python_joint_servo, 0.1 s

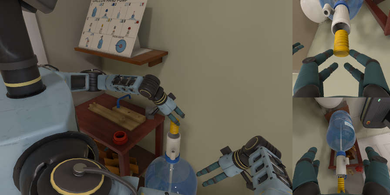R joints 71 40 -86 73 110 -62 -159, 545 -130 894, -2 54 -84, -100 -3 0, 112, tips 19 -66 131, 19 66 131, -19 66 131, -19 -66 131. L joints 63 39 -70 113 39 -80 -30, 552 99 999, 60 -9 -79, 15 99 0, 34, tips 19 25 131, 19 -25 132, -19 -15 129, -19 15 129. Torso joints 738. Base. Camera 79 -408 1453, 47 75 -46, 85 -53 -1
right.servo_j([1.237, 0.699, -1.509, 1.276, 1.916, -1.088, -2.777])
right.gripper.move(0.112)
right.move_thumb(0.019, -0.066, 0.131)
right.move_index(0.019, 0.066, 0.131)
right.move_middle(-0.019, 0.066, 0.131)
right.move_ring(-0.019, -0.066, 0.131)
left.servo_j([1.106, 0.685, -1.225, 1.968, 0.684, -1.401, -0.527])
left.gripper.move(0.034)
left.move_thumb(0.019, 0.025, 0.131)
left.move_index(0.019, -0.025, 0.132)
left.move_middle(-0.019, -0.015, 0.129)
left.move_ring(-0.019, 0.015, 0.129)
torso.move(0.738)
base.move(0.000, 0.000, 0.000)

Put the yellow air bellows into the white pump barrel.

left.servo_j([1.091, 0.687, -1.235, 1.965, 0.666, -1.386, -0.521])
left.gripper.move(0.019)
left.move_thumb(0.019, 0.017, 0.129)
left.move_index(0.019, -0.012, 0.128)
left.move_middle(-0.019, -0.013, 0.128)
left.move_ring(-0.019, 0.012, 0.128)
